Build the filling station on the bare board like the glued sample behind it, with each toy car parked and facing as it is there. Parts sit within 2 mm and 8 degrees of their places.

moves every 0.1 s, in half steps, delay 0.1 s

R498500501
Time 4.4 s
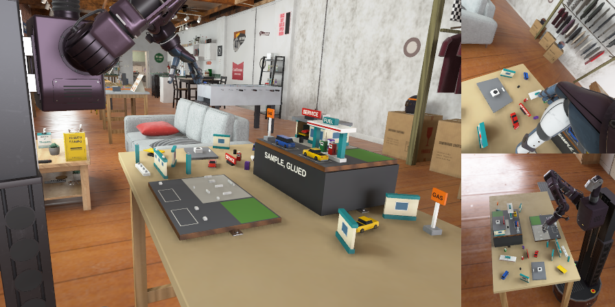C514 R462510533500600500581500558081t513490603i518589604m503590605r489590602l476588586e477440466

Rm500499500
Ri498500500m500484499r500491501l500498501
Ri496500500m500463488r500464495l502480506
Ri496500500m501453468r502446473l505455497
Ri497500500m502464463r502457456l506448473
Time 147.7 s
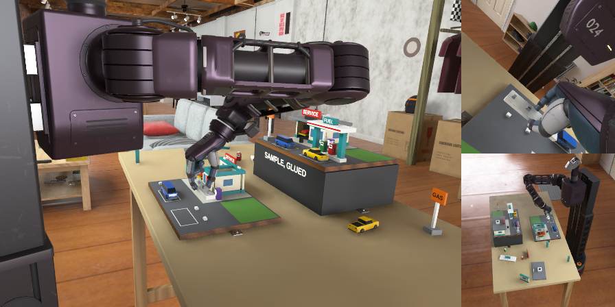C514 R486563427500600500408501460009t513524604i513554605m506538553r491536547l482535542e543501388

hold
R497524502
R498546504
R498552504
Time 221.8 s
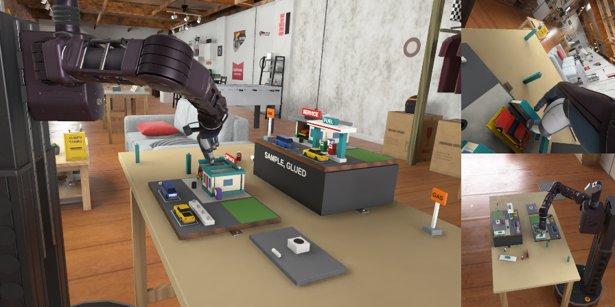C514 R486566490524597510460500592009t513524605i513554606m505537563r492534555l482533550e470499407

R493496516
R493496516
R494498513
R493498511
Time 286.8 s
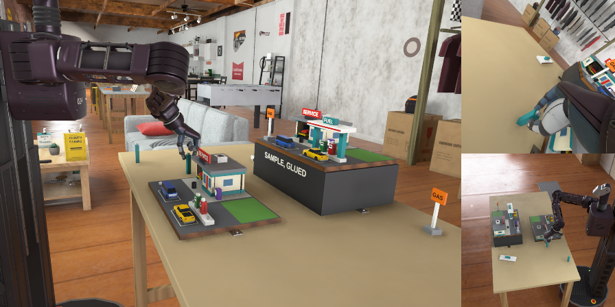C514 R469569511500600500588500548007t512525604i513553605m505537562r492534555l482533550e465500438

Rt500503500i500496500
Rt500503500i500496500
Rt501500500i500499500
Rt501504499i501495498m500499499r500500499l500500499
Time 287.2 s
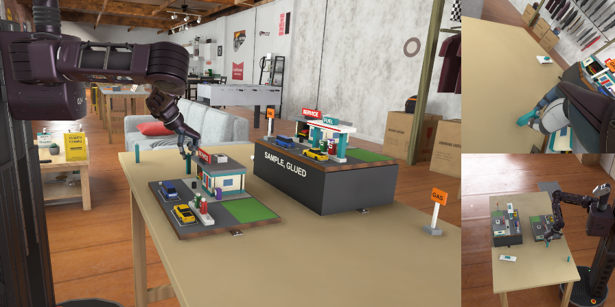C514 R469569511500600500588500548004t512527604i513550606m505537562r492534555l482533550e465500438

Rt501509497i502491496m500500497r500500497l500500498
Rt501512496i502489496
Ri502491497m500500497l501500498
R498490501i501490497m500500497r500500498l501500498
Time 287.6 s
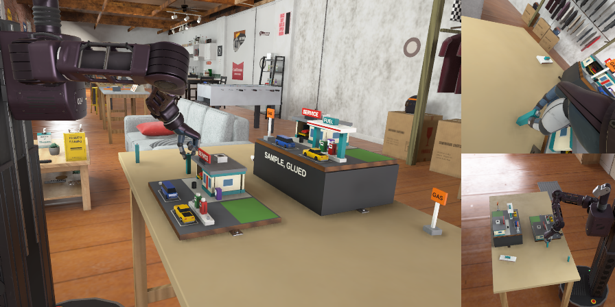C514 R469569511500600500588500548002t513528604i514549605m505537560r492534553l482533548e465500438

R498474501r500500498
R499454498t501510497m500500497r500500498l500500498
R500436496
R501422481m500500498r500500498l500500498e489440469
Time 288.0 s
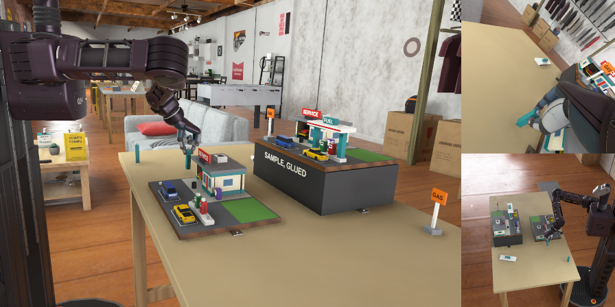C514 R469563510500600500588500548002t513528604i513549605m505537556r492534551l483533546e465497437

R505412460500502500500m500500498r500500498e480428449
R508416433500504500500
R513428410500506500500
R518448391m500501498r500501499l500501499
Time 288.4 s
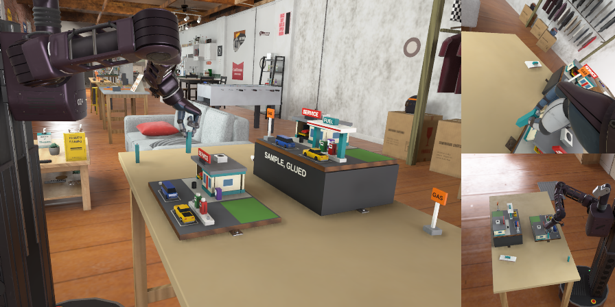C514 R470548501500600501588499547002t513528604i513549605m506537554r492533549l482533544e462485428

R519468381498504501500
R519484376498506501500e425506372
R519492376e415514383
R519500376500506500500r499501499l500501499e406526388
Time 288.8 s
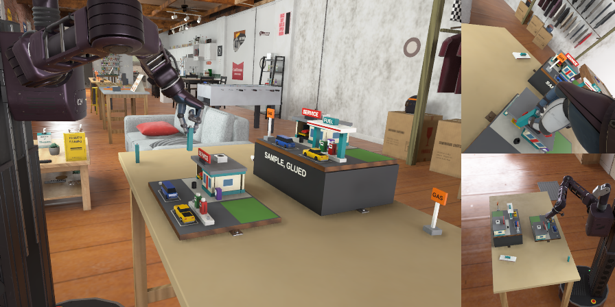C514 R474542478500600501590500544003t513528604i513549605m506538553r492534548l482534543e450483404

R520506374e400538401
R520518378499506498500e400542414
R520532382
R518548398498504501500
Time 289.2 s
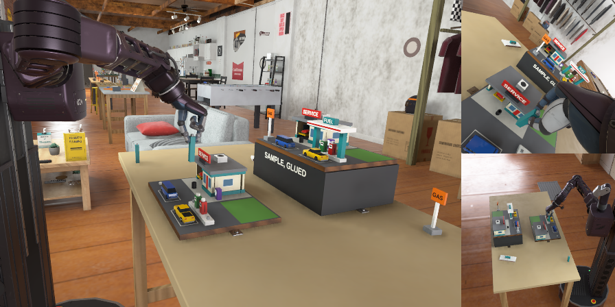C514 R478544453501600501591499541003t513528604i513549605m506538552r491535547l482535543e431489384

R512562420498504501500
R508562449
R503550477
R501534495
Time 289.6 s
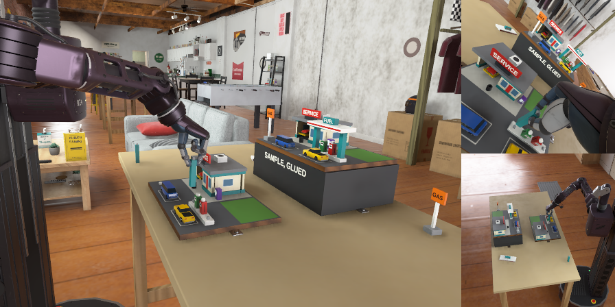C514 R480555439500600501592500539003t513528604i513549605m506538552r491535547l482535543e419497377

R500520500
R501510502
R500506500
hold
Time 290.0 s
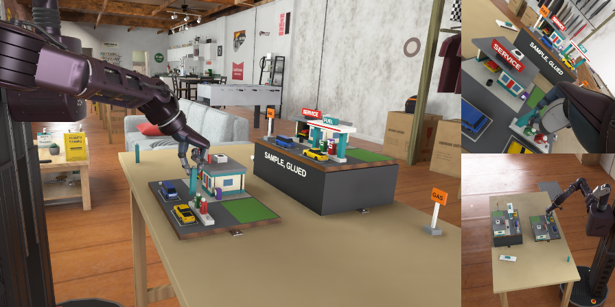C514 R480559438500600500592500539003t513528604i513549605m506538552r491535547l482535543e420498377

R498504501
R499502503
hold
R499500503
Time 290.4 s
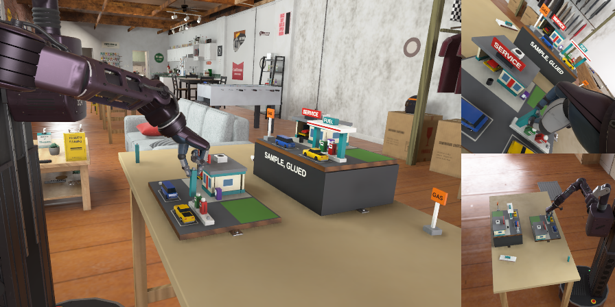C514 R480560438500600500592500539003t513528604i513549605m506538552r491535547l482535543e420498377

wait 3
R499502503501504497500
R501506502503508494500
R501510502503508494500
R499510503501504495500
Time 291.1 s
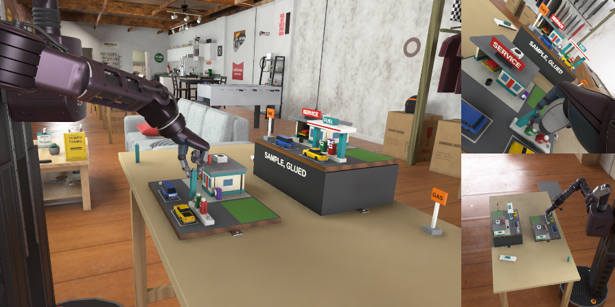C514 R480560438502600501593498537003t513528604i513549605m506538552r491535547l482535543e419499377

R499510503
R499510503
R498510501
R498510501
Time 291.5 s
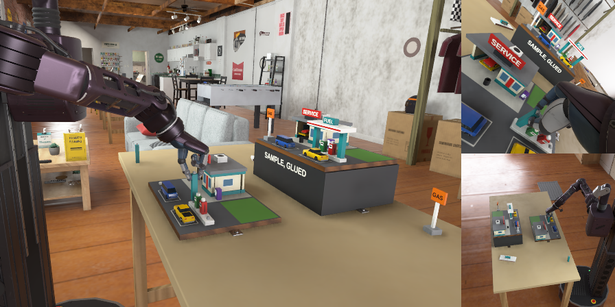C514 R481562438504600502594495535003t513528604i513549605m506538552r491535547l482535543e420499377

R498508501
R499506503
hold
hold
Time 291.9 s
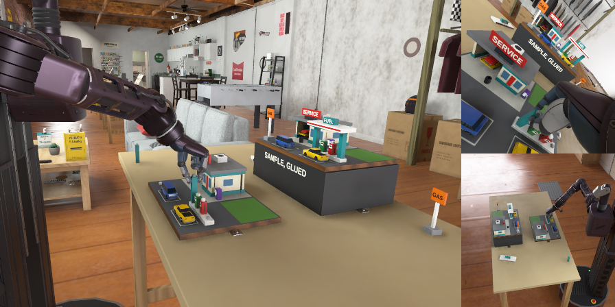C514 R480564438504600502594495535003t513528604i513549605m506538552r491535547l482535543e420500377

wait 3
Rt501507498i502492497r500501500
Rt500502499i500497499
Rt500499500i500501500r500499500
Rt500497500i499503500r500499500
Rt500495500i499505500
Rt500492500i499509500m500499504r500500503l500499501
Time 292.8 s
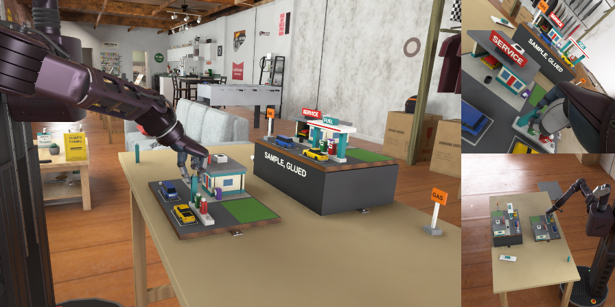C514 R480564438504600502594495535005t512527604i513551605m506538552r491535547l482535543e420500377

Rt500495500i500507500m500498506r500499503l500499504
Rm500499507r500499506
R501496502t500499501l501499505
R501482502m500500504
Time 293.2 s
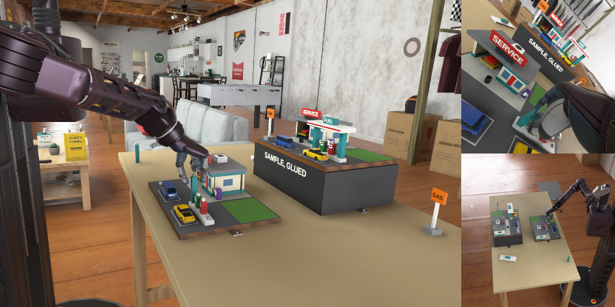C514 R480564438504600502594496535015t512520604i513559605m506536558r492534551l482534546e420500377

R499466503m500500502r500500502l501499503
R498454504m500500502r500500502
R495452512l500500501
R493456536500496500500
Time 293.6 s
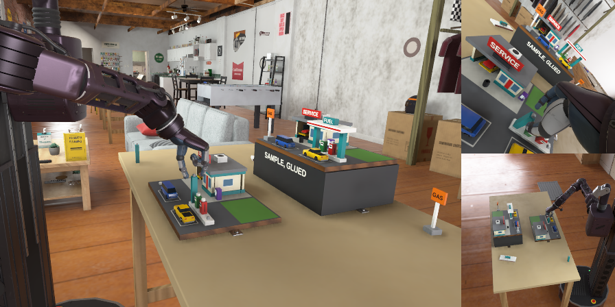C514 R480559438504600502594495535016t512519605i513559605m506536561r492533555l482532549e419499376

R488464567500490500500
R484476597500480500500
R479484613499472503500
R478492619499462503500
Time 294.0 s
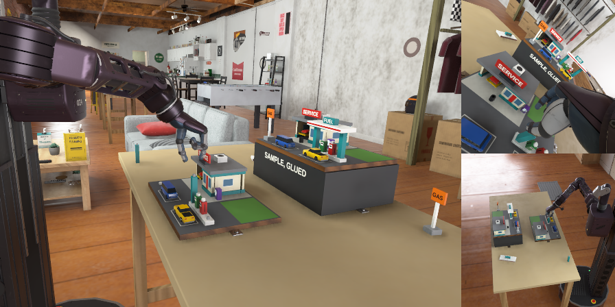C514 R478552449504600502591495541016t512519605i513559605m506536562r492534555l482533550e425496380

R475494618501454502500
R474498616500450500500e573478564
R471498615500450500500e571478572
R466500614500452500500e567480577
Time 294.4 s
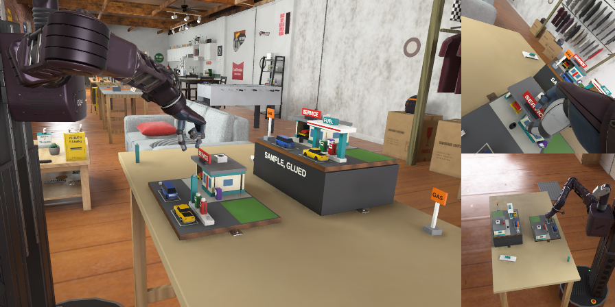C514 R474551471502600502576497565016t512519605i513559605m506536562r492534555l482533550e441492391

R458500612500450500500
R449498605498450501500
R443498602498450501500
R436500598500452500500
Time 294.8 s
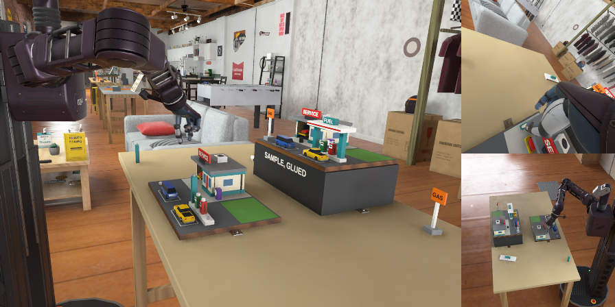C514 R467551493501600502551498586016t512519605i513559605m506536562r492534555l482533550e453488407

R430500595500452500500e537486589
R422500588500452500500e530482593
R416498583498450501500
R411500578498450501500
